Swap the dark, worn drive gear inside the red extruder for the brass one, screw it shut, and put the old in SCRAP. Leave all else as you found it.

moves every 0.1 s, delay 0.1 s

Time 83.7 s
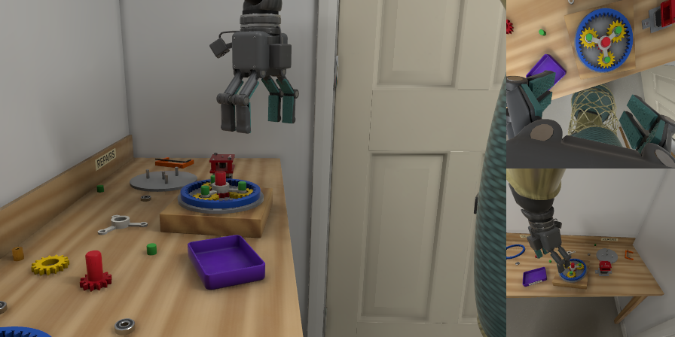C515 R503528421500600500561500579112e596416474

hold
B500500505
B500500516
B500500532
R499500498 B500500547
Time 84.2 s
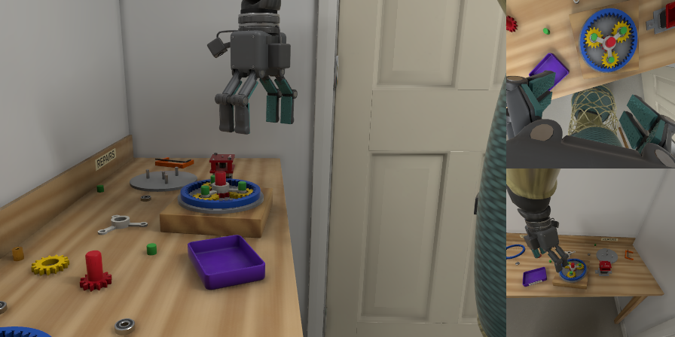C515 R501528415500600499557500582112e592416472

B500500559
B500500567
R500500499 B500500570
B500500570
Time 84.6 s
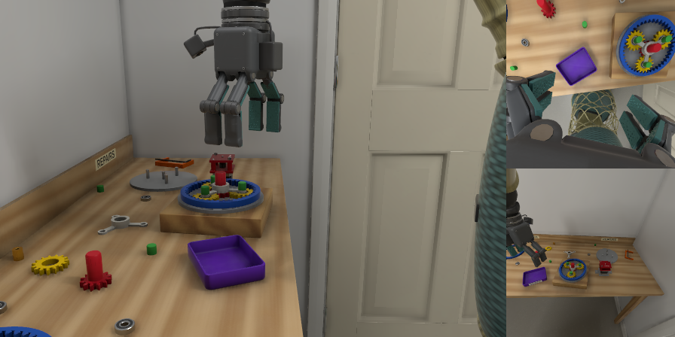C515 R497528393500600500543500590112e580416466

B500500565
B500500556
B500500544
R500500501 B500500529
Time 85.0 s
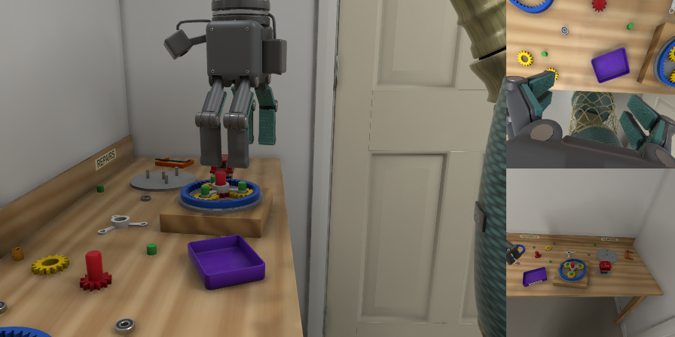C515 R497528368500600500526500597112e564416454

B500500513
R500500502
hold
hold
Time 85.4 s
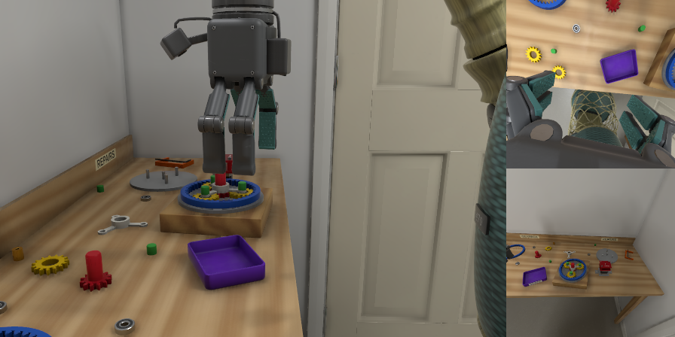C515 R497528364500600500522500597112e560416451

hold
hold
R500495500e500496500
R500487500e500488500
R500480500e501481500
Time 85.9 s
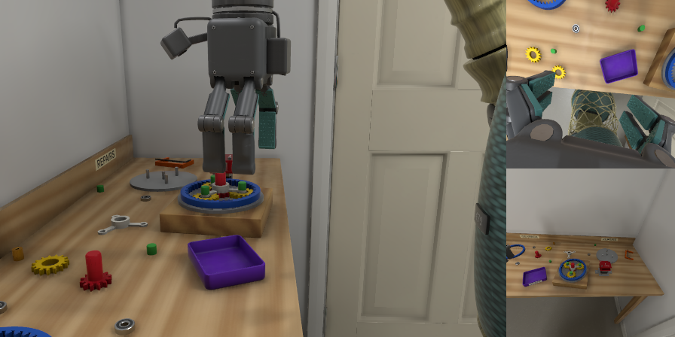C515 R497527364500600500522500597112e560415451

R500476500e502478500
R500476500e501478500
R500477500e500478500
R500483499e498480499
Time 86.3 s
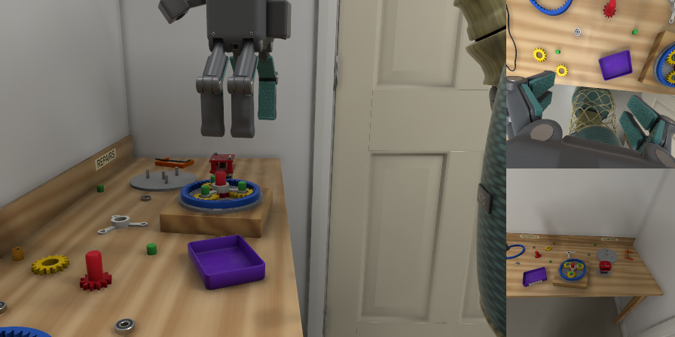C515 R497518364500600500522500597112e561406451

R500492499e497487499
R500498500
hold
hold
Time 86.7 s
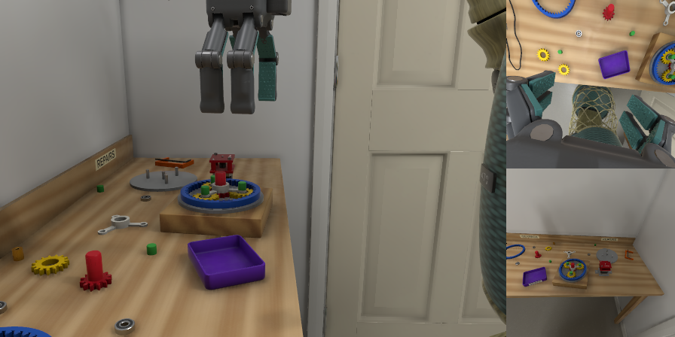C515 R497513364500600500522500597112e560401451

hold
hold
R500501501
R498503504500502499500
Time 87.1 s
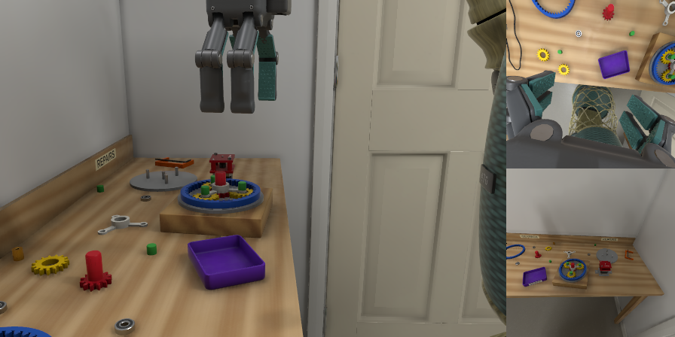C515 R497513364500600500522500597112e560401451

R495506509500505499500
R492510515500508498500e500500498
R490514521501511497500e500500497
R488517527501513496500e499501498
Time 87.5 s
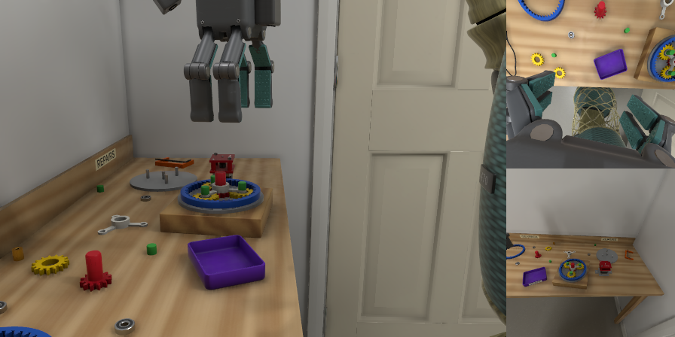C515 R495516369503600500531499595112e560401451

R485520533500516496500e498501499
R484522539501519496500e498500499
R484523545501521496500e498500498
R483523550501523497500e499501498
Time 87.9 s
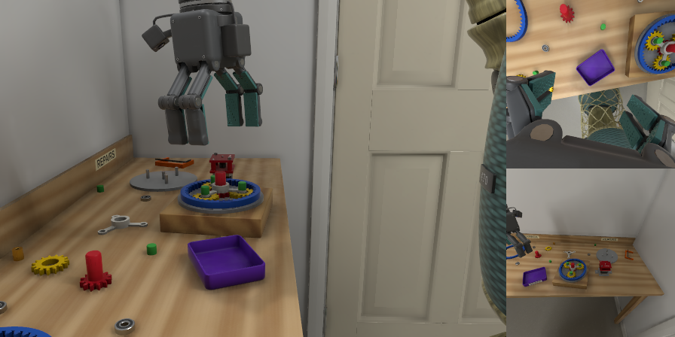C515 R487527387510599499557495582112e559401451

R483522555502525497500e499501498
R485522559502526497500e499501497
R486521562502528498500e499500497
R488518566503529499500e500500497
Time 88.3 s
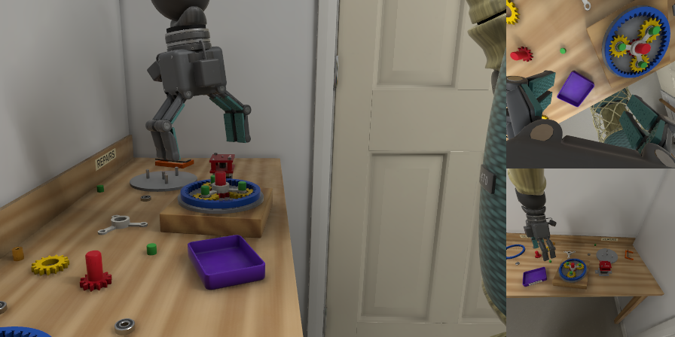C515 R480537412514599496584491553112e558402451

R490515569503529500500e500499497
R493513571503528501500e501499497
R495510570504528501500e501499497
R498507569504528501500e500500496
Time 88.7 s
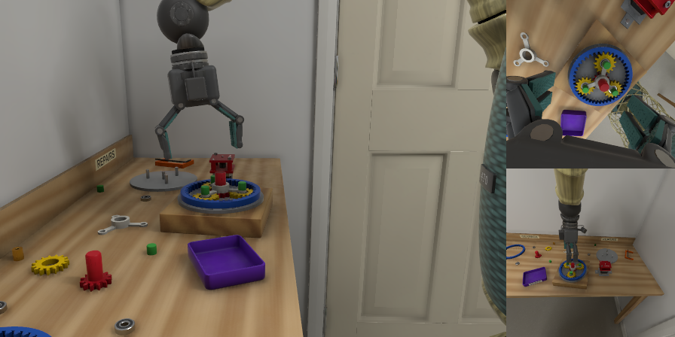C515 R477543442512599494599489512112e558402451

R500504567504526502500e501499496
R502502564504524503500e501499496
R504500560504523503500e501499496
R506498554504521503500e501499496
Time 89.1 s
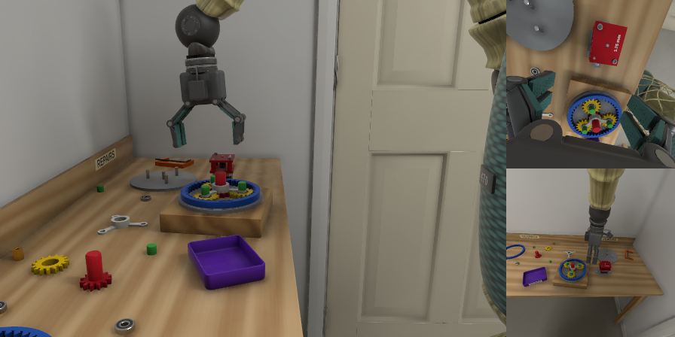C515 R478544470506600495597493475112e558402451

R506496548504518503500e501498495
R506495541504515503500
R506496533504512502500
R505497524503509502500
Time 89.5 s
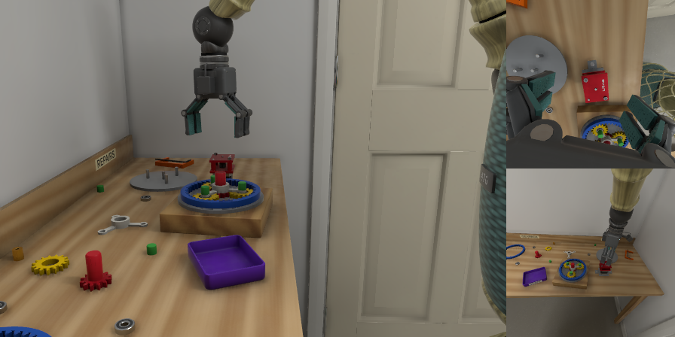C515 R480543487502600498589498454112e558402451

R503497515502506501500e500500496
R502498507e499500495
hold
hold
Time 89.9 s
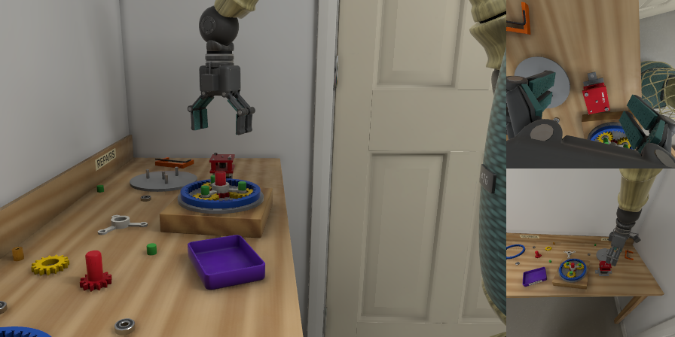C515 R481542493500600500585500448112e559402451

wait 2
R499499499
hold
R500500499
R500500499
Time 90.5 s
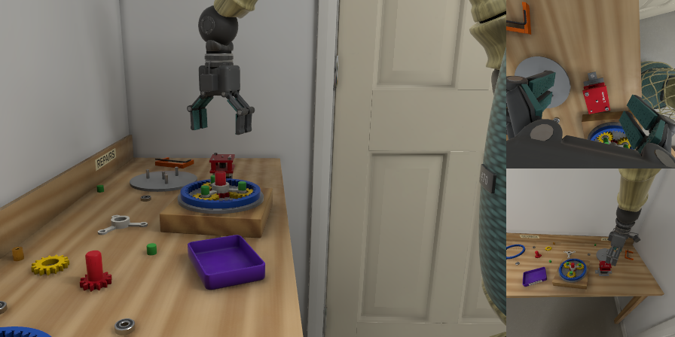C515 R481542492500600500585500448112e558402450

hold
hold
R500503500501500500460
R499506499501499500460
R498508499502499499460
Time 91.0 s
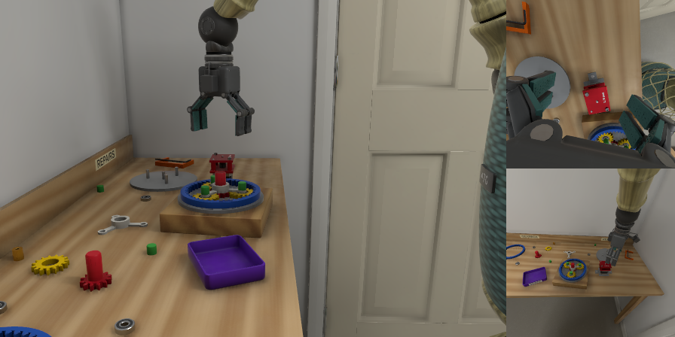C515 R481543492500600501585500448106e558402450

R498508500502499499460
R498508500502499499460
R499508499502499499462
R499508499
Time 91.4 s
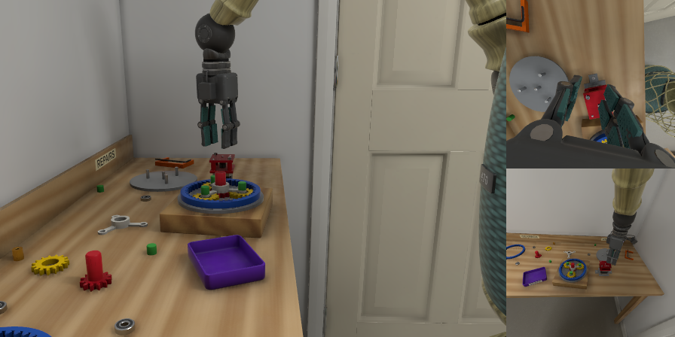C515 R480547492502600504586500450020e554404447

R499508499
R500508500
R500508500
hold
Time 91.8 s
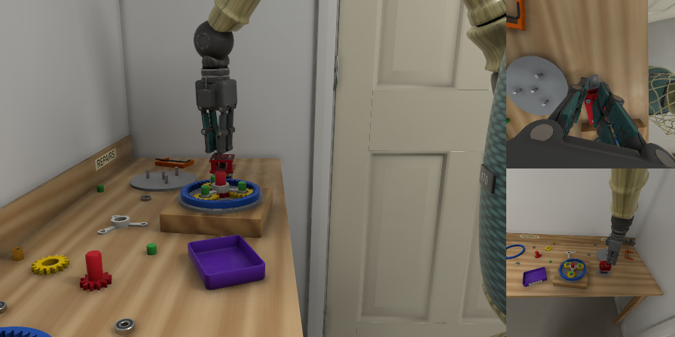C515 R480550492502600504586500450019e552406447

R500501500
hold
hold
R500501500501500500481
hold
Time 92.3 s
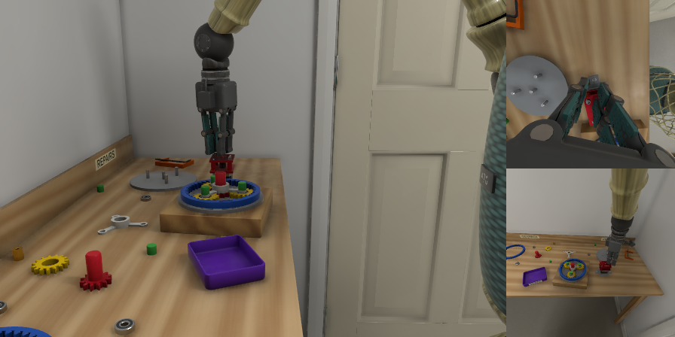C515 R480550492502600504586500450018e551406447

hold
hold
hold
hold
R499500500500493500500
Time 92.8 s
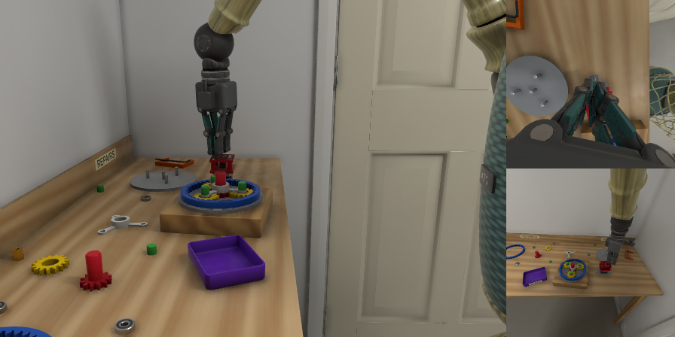C515 R480550492502600504586500450007e551406447

R498500500500486500500
R498500501500484500500
R498500500500485500500
R498500500500485500500
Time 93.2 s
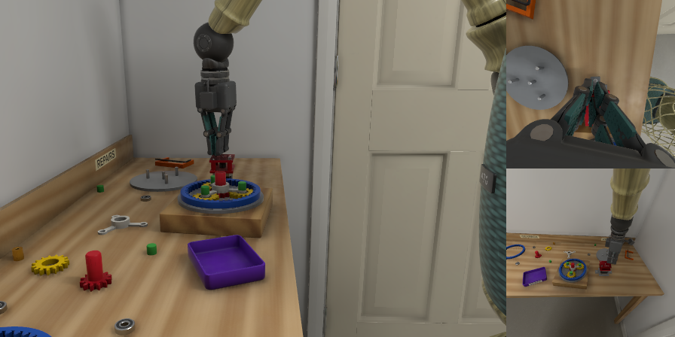C515 R479550492502600505594500467007e552406450

R498500500500484500500
R497500500500481500500
R497500500500480500500
R498500500500487500500
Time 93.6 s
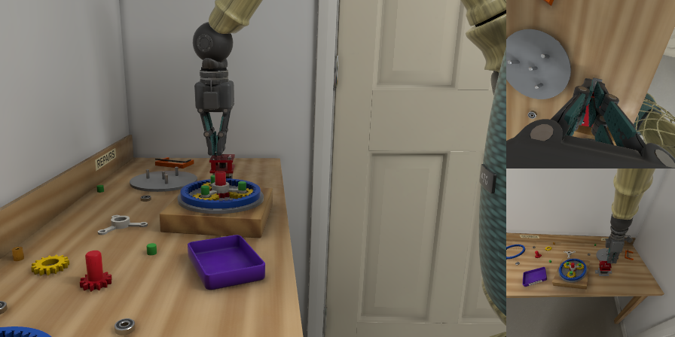C515 R478550492500600506600500496007e555405457

hold
hold
R496500499500476500500e509500525
R493500498500451500500
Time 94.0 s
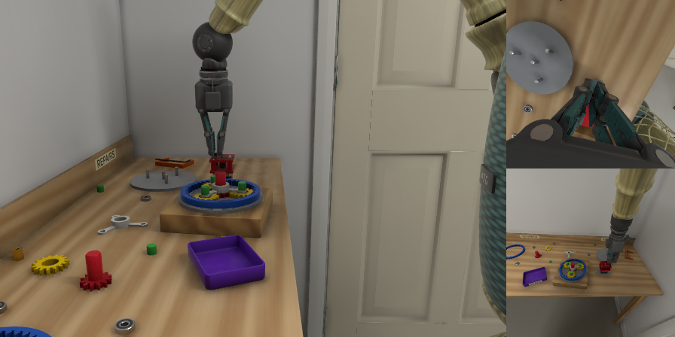C515 R478550492500600506600500504007e555405458

R493500497499441500500
R493500495498441501500
R494500493499441501500
R495500493499442501500e517516558
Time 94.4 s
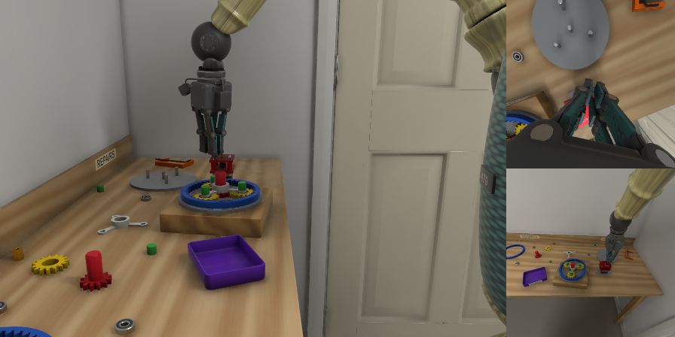C515 R475550491496600504553499585007e563408483

R497500492499442500500
R498500492498441500500
R500500492498441500500
R501500492499441501500e514530553
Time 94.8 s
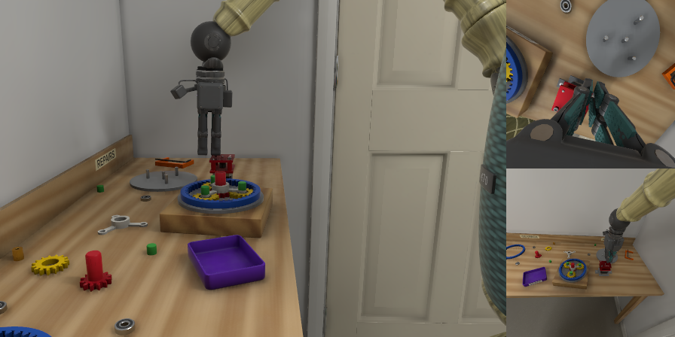C515 R475550488496600500480499598007e568414500

R503500493499441501500
R503500494498445500500
R502500496498466500500
R500500498499487501500
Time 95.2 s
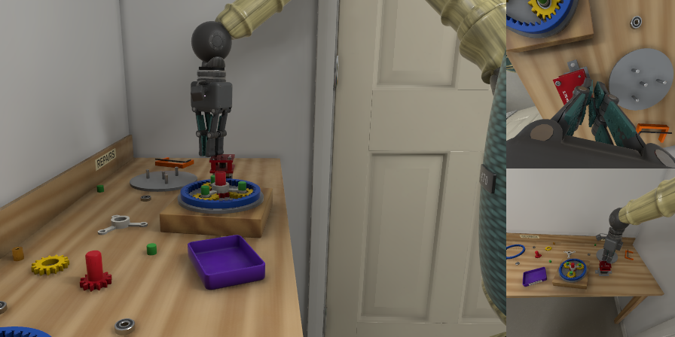C515 R476550486498600496414500551007e573427521

hold
hold
R498501499500509500510
R497501500500520500507
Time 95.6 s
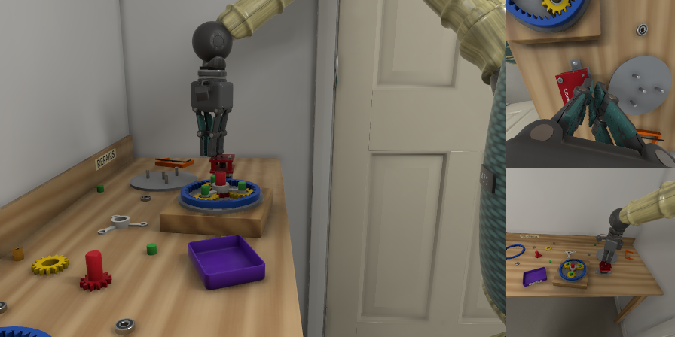C515 R476550486497600496415500553007e573427521

R496501502500537500500e495484479
R497500504500552500500
R498500506500559501500
R498500506500560501500
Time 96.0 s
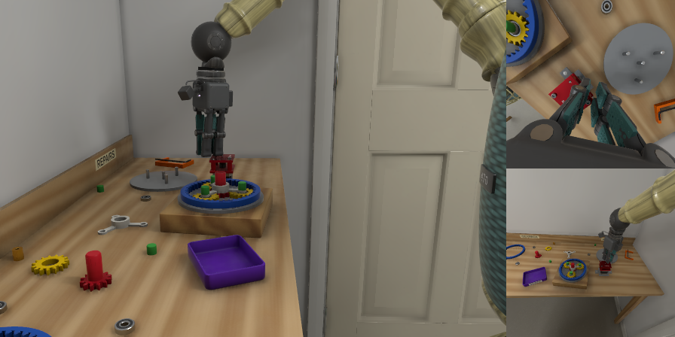C515 R475550487496600498457500590014e571421512

R499500506500560500500
R500500508500560500500e485479449
R502500507500560500500e485483449
R505500506500560500500e484486447
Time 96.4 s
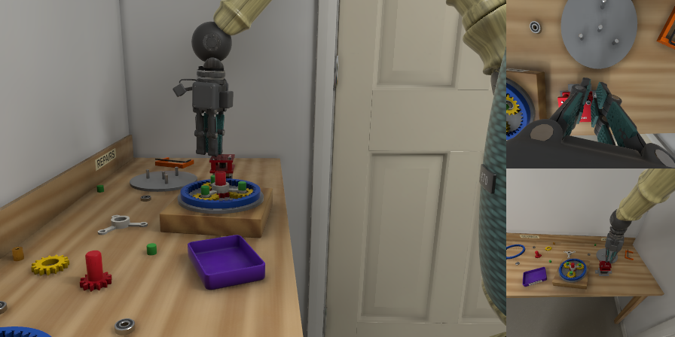C515 R475550491495600502554500584014e564408485

R506500504500560500500e484490446
R506500503500560500500e483493447
R507500502500560500500e483497447
R508500500501560499500e483500448
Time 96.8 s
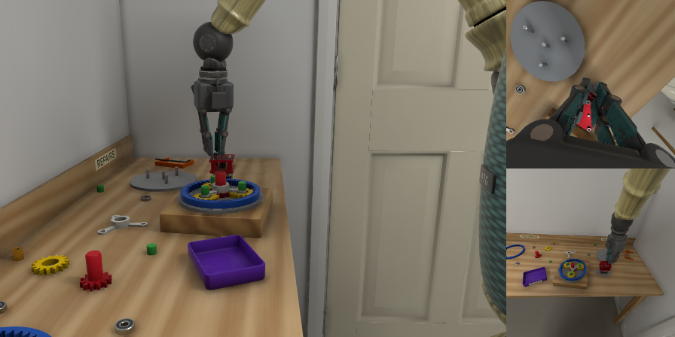C515 R477550492498600504598501521014e559405468

R507499498500559499500e482503449
R506500497500559500500e482505450
R506500495500560500500e483508452
R506500494500559500500e483511454
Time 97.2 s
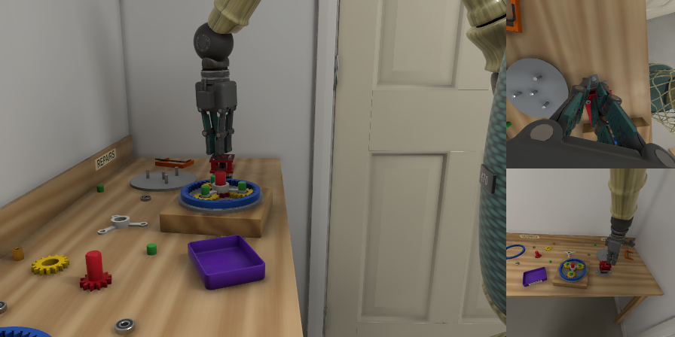C515 R480550492503600504578500437014e551406447

R504500494500554500500e484513458
R502500494500549499500e488511469
R501500496500537499500e495505488
R500500498500519500500e500500499
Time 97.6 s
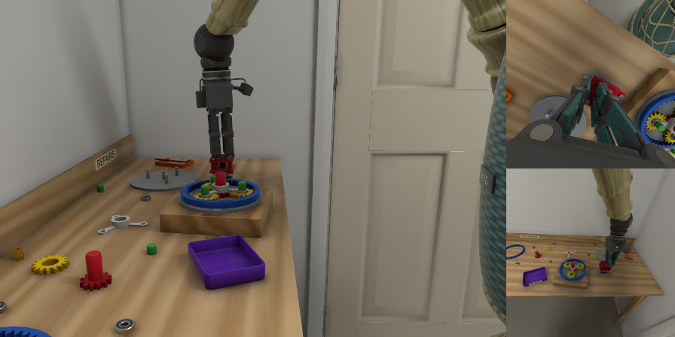C515 R482550489505600500511500401014e545411430

hold
hold
R500499501501491500486
R500499503501480500500
